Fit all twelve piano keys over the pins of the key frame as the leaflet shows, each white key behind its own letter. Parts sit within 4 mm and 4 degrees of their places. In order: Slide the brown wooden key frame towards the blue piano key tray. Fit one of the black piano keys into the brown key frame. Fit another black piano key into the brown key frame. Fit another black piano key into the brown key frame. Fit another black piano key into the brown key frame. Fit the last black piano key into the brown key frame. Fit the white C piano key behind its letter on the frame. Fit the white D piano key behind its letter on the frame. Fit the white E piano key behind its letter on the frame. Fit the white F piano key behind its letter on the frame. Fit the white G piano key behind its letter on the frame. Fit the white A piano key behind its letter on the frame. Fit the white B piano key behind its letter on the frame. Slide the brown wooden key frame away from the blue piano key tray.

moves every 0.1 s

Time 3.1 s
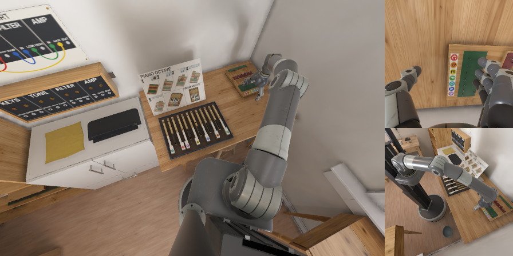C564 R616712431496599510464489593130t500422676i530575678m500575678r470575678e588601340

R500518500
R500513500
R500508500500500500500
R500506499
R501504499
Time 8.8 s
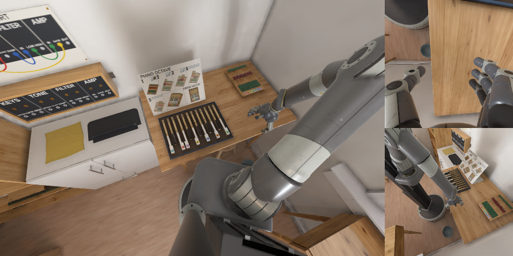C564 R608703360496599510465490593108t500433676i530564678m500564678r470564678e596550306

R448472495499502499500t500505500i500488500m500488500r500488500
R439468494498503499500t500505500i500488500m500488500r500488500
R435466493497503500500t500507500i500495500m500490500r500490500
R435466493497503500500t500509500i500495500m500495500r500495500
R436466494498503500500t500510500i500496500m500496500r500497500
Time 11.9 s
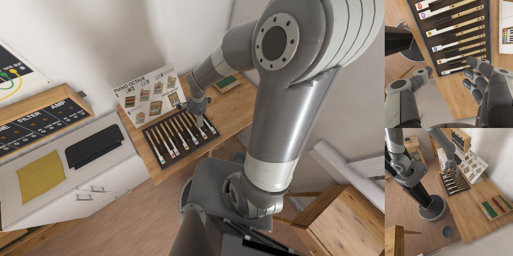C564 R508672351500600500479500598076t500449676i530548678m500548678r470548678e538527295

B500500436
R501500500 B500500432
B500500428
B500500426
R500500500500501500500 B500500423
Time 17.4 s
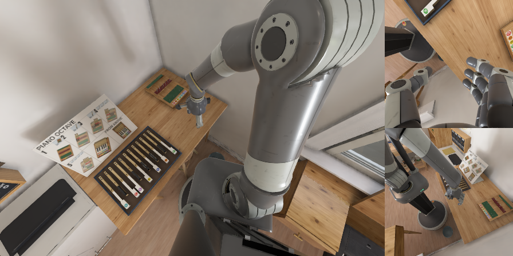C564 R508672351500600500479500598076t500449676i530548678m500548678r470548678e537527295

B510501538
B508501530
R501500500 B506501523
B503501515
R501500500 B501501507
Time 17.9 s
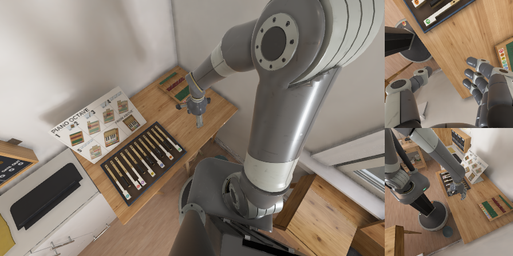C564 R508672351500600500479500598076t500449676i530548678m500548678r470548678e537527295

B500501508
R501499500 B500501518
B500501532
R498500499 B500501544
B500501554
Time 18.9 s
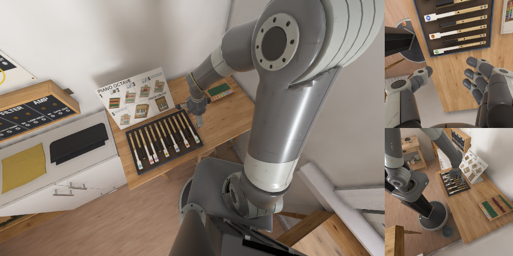C564 R508672351500600500479500598076t500449676i530548678m500548678r470548678e537527295

B499501570
B499501563
B499501555
B500501545
B500501533
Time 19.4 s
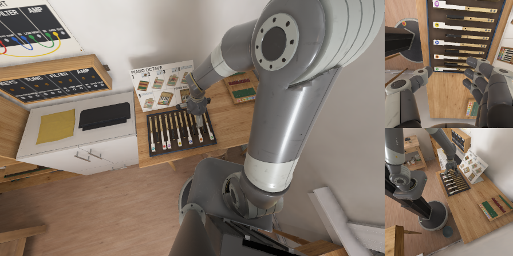C564 R508672351500600500479500598076t500449676i530548678m500548678r470548678e537527295

R501500501 B499501518
hold
R502500500
R501500500
hold
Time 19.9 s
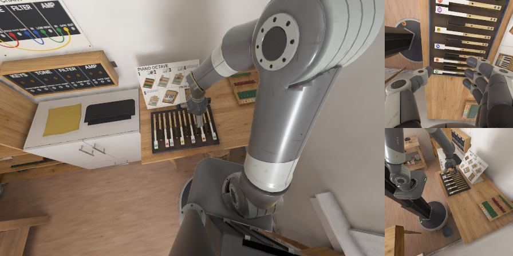C564 R508672351500600500479500598076t500449676i530548678m500548678r470548678e537527295

hold
R503501502t500502500i500498500m500498500r500498500 B500500500
R507502507t500510500i500490500m500490500r500490500
R516505518502500500500t500512500i500488500m500488500r500488500
R527509528503500501500t500512500i500488500m500488500r500488500
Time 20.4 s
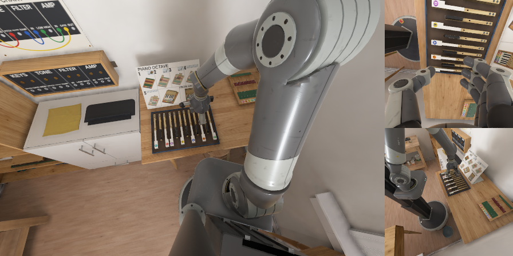C564 R513674356500600502479498598058t500457676i530539678m500539678r470539678e539528297

R537512539504500501500t500512500i500488500m500488500r500488500
R544514546504501501500t500512500i500489500m500489500r500489500
R546515548504501501500t500503499i500499500m500499500r500499500
R547515549505500501500t500510498i500496499m500495499r500495499
R547515549506500501500t500501500i500500501m500499500r500499500
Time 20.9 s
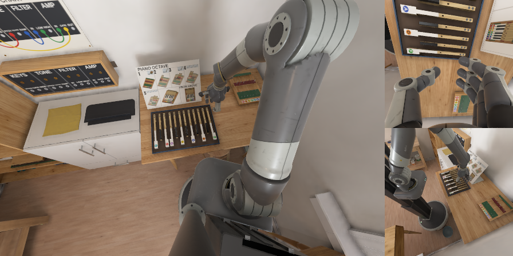C564 R537682382498600509479491597036t500470675i530530678m500529678r470529678e549536311

R548515549505501501500t500508498i500495499m500495499r500495499
R547515549505501501500t500501501i500498501m500498501r500498501
R547515549506500501500t500504500i500498500m500498500r500498500
R547514549506500500500t500509498i500495499m500495499r500495499
R546514549505501500500t500499501i500499500m500499500r500499500
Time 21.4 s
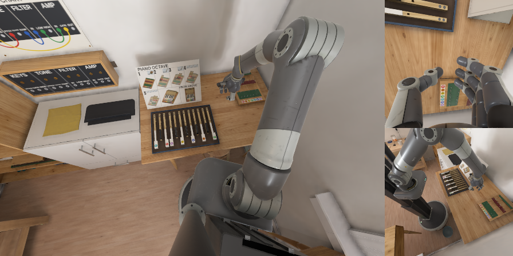C564 R564690409496599517481483597025t500476674i530525677m500524677r470524677e565551325

R546515550505501501500m500501500r500501500
R546516549506500501500m500502501
R547515549506500501500
R546514549506501501500
R542513546506501500500
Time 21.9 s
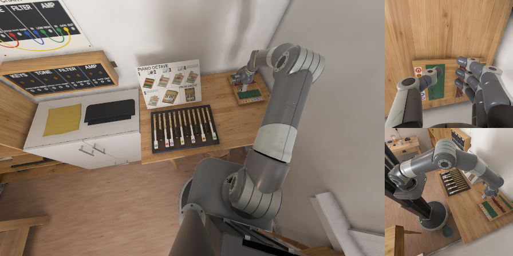C564 R590699435495597524482475595031t500472676i530526678m500526678r470526678e580575335

R538513542505500500500
R533511537505500500500
R527509531504501500500
R522507526504501500500
R514505518503500500500
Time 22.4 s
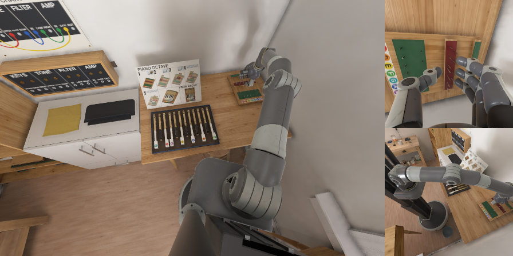C564 R606704452494595530483469594031t500472676i530526678m500526678r470526678e584602341

R508502510
R502500505
R500500502501500500500
hold
R500499500
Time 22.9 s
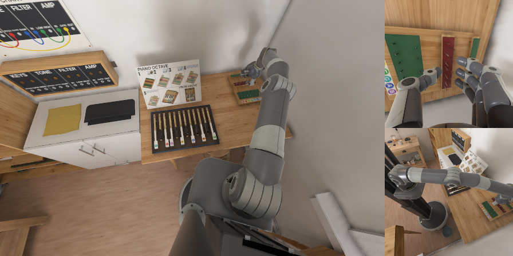C564 R607704454494595531483468593031t500472676i530526678m500526678r470526678e584608342

hold
hold
hold
R499502502
R499505504
R499511505
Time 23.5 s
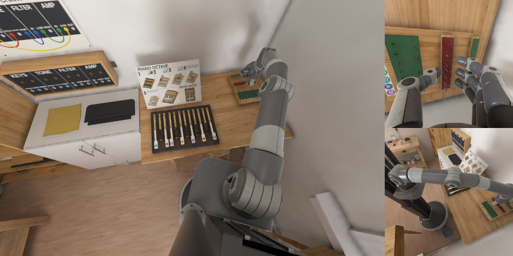C564 R607705455494595531483468593031t500472676i530526678m500526678r470526678e584610343

R500516503
R500518501
R500516501
R500512501
R500507500
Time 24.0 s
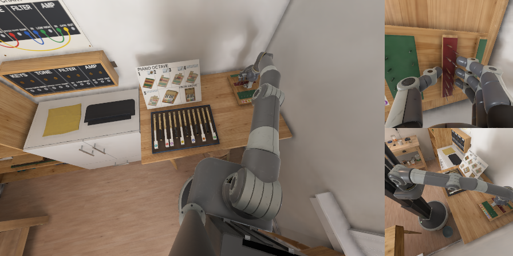C564 R607714455494595531483468593031t500472676i530526678m500526678r470526678e581622343

R501502499
R501500497
R502500493
R502500488
R503500484
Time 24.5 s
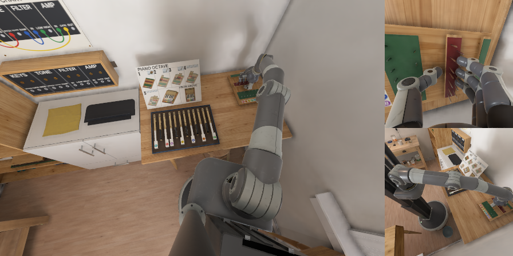C564 R607714453494595531483468593031t500472676i530527678m500526678r470529678e585614342

R503500482r500497500
R503500481r500495499
R503501480i500494499r500493499
R504500478i500491498m500492498r500489498
R504500478t500503499i500492497m500492497r500491497
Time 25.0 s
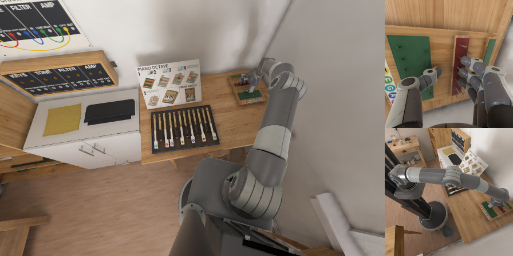C564 R608714445494595532483468593040t500472676i530536681m500535680r470537681e589601338

R505501482t500506498i500490497m500490497
R504501488t500508498i500489497m500489497r500489497
R504500491t500508498i500487497m500487497r500487497
Rt500508498i500487497m500486497r500486497
Rt500505498
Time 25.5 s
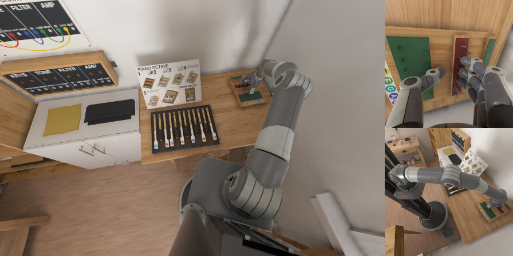C564 R609714442494595532482468593031t500481674i530535680m500535680r470536680e591598337

Rt500491502i500490498m500491498r500489498
Ri500490498m500490498r500488498
Ri500489498m500489497r500487497
Ri500487497m500487496r500485496
R504501493i500486497m500486496r500484496
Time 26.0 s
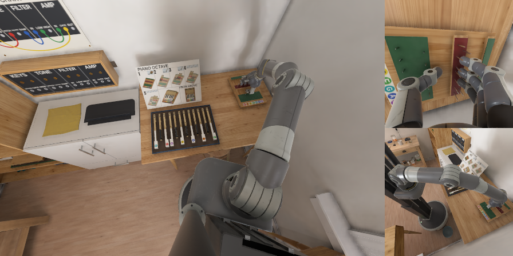C564 R609714442494595532482467593037t500472676i530533680m500532679r470534680e591598337

R504501490i500485496m500485496r500482496
R505501485i500485496m500485496r500482495
R506501480i500484496m500485496r500481495
R507501474i500483495m500484495r500480494
R508501469i500483495m500483495r500479494
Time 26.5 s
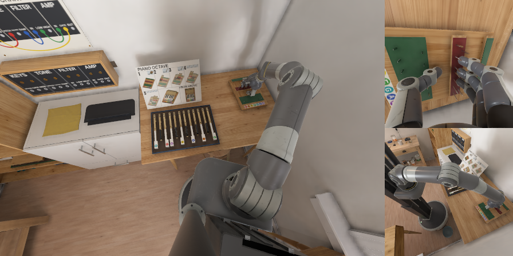C564 R610714436494594533482467593034t500472676i530529679m500529679r470531680e593593335

R509501467i500483494m500484494r500479493
R509501468m500484495r500479493
R509502468m500485495
R509502468m500486495r500480492
R509502467
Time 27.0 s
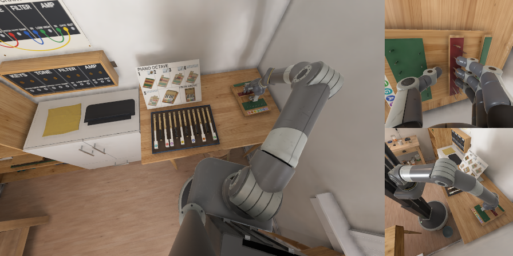C564 R612713424494594533482466592030t500472676i530524677m500525678r470527679e598584329

R509502468r500480492
R508501468
R508501467
R509501467i500490497
R509501467i500491497r500480492
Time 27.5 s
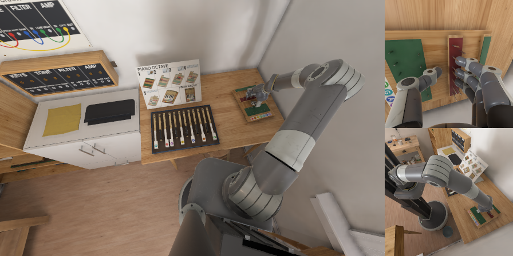C564 R614713412494594533482466592029t500472676i530523677m500524677r470527678e603577323

R509501467m500489496
R508501467i500492498
R508501467i500493498
R508501467i500494498m500490496
R508501471m500490497r500480492
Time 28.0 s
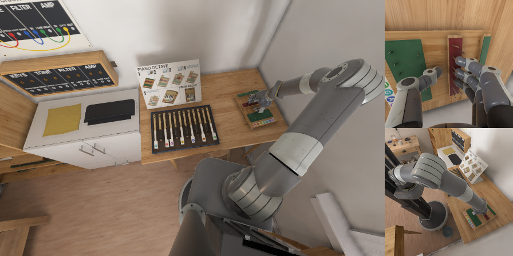C564 R616713400493594533482467592029t500472676i530523677m500524677r470527678e607572316

R507501475i500495498m500491497
R506501481i500496499
R505501485i500496499r500479492
R504501492i500497499
R502501497i500498499m500492497
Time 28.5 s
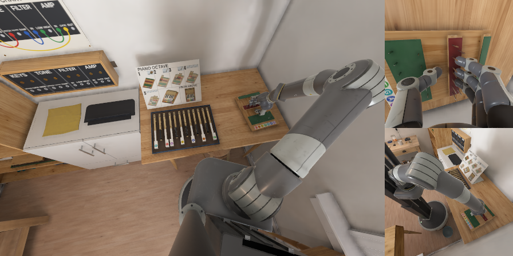C564 R617713396493594532482467593029t500472676i530522677m500524677r470526678e608570314

R501501506
R499501513i500501500m500494498
R500496513i500505502m500497500r500485494
R501489510i500511504m500504502r500490496
R501480508i500516505m500507502r500495498
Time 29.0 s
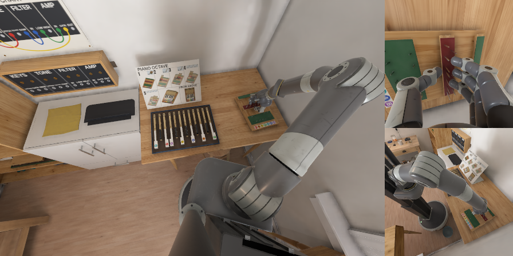C564 R616710401493595531482468593024t500472676i530518676m500520676r470510672e606571316

R502475505i500518505m500507502r500499500
R500481501i500507501m500505501r500511504
R500489500i500501500m500503501r500515505
R501495500i500498499r500514504
Ri500498500r500508503
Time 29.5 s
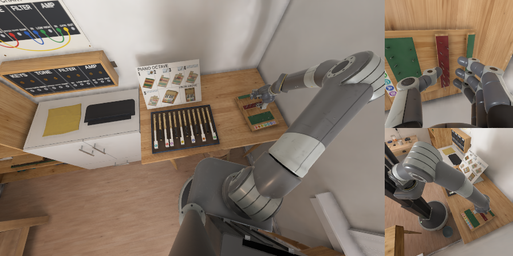C564 R617703401494595531483468593031t500472676i530527678m500526678r470524677e604565315

hold
Ri500499500
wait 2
R496498500500499500500t500505500i500495500m500495500r500494500
R490496499500497500500
R477497497499493499500i500495500m500495500r500494500
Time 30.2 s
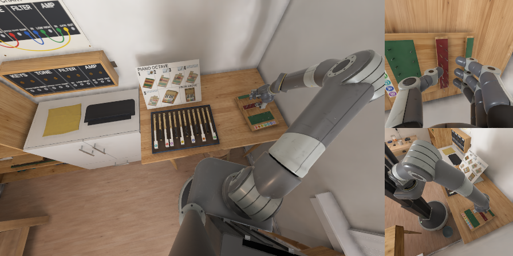C564 R613702401493595531480468593023t500475676i530523678m500522678r470521678e603564314

R463499494498489499500t500505500i500495500m500496500
R448500492497485499500t500504499i500498499m500498499r500497499
R439500491496482499500t500503500i500498500m500498500r500499500
R435499491496480499500t500504499i500498499m500497499r500497499
R434500491497480498500t500500501i500499500m500499500r500500501
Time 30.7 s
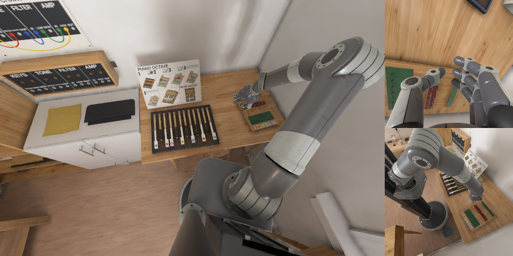C564 R583702397487597522450474583015t500480675i530519677m500518678r470518678e593559318

R434500491497480498500t500503500i500499500m500499500r500498500
R433500490497480498500t500499501m500501501r500501501
R434500491497480498500r500501500
R433500491497480498500
R433499491497480497500t500499500
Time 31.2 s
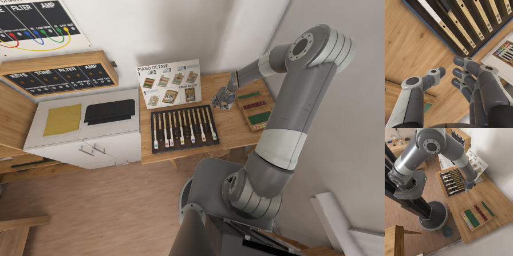C564 R546702392485598512422481559016t500480676i530518678m500519678r470518678e576556325

R433500490498480497500
R434500490498480497500
R433500490498480497500
R433500491499480497500
R433500491499480497500
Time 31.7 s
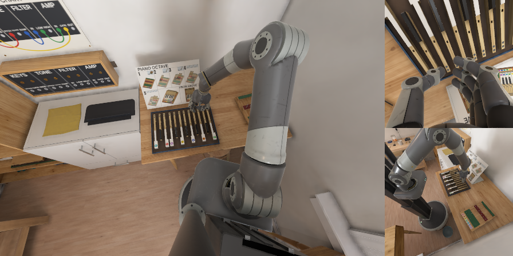C564 R509702387488599503404488525016t500480676i530518678m500519678r470519678e554557331

R434499490499481497500
R434500490500481497500
R436502491500481497500
R442506492500483497500
R457514494500487498500
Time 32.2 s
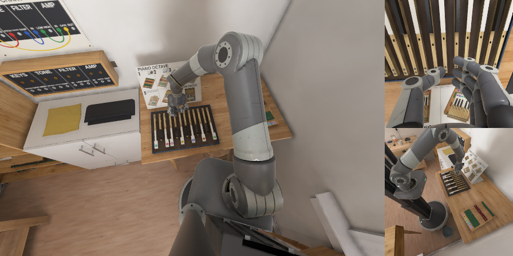C564 R475704382494600499401494491016t500480676i530518678m500519678r470519678e532564335

R473520495501492499500
R487516498501496500500
R495510499
hold
R501501500500500500500
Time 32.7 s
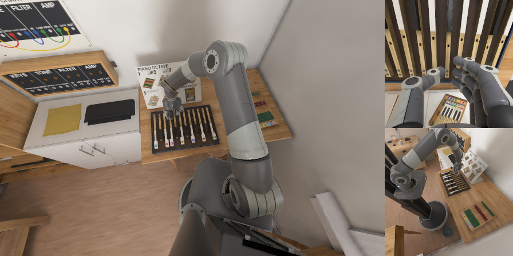C564 R470710381495600499401495486016t500480676i530518678m500519678r470519678e525570337

hold
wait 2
R502502499
R502505498
R502510499
R501515500
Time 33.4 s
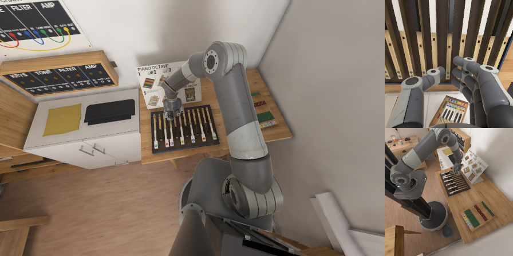C564 R471713381495600499401495486016t500480676i530518678m500519678r470519678e525571338

R501517500
R500516500
R500512499
R500507499e501506503
R500503500
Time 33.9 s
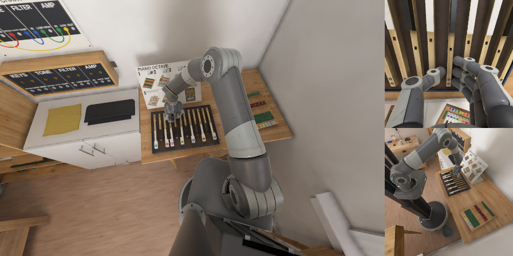C564 R471720381495600499401495486016t500480676i530518678m500519678r470519678e524577340

hold
hold
Rt500505500i500496501m500494500r500494500
hold
Rt500505500i500496500m500494500r500494500
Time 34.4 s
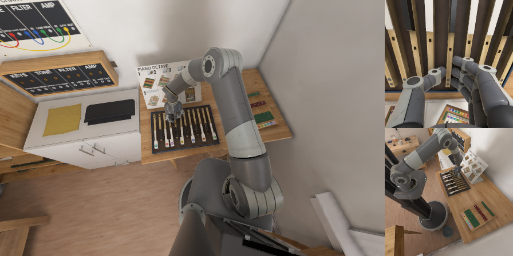C564 R471720381495600499401495486009t500482676i530515679m500515679r470515679e524577340

Rt500501500i500494500m500499500r500497500
Rt500503499i500498499m500497499r500498499
Rt500508497i500496498m500495498r500495498
Rt500513494i500494497m500493497r500493497
Rt500513494
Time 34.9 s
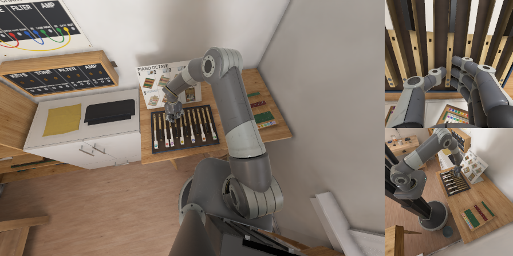C564 R471720381495600499401495486007t500483676i530514678m500514678r470513678e524577340

Rt500513494m500493497r500493497
Rt500513495i500493497
hold
hold
R500493500
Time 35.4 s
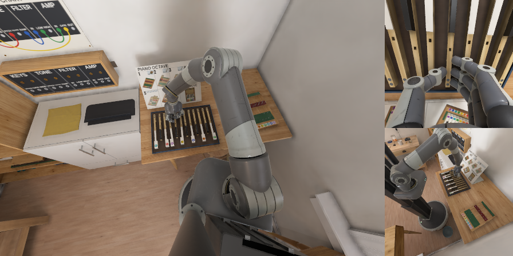C564 R471720381495600499401495486007t500484676i530514678m500514678r470513678e524577340

R501484500
R503468501
R509455502
R523457506500499500500
R538467509
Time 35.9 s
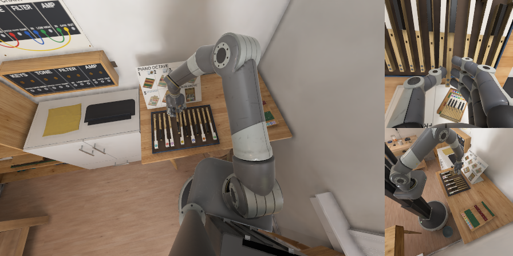C564 R478702383495600500401495485007t500484676i530514678m500514678r470513678e531564335

R553483514500499500500
R562494517500498500500
R566499518500498500500
R567500518500498500500
R567500518500498500500
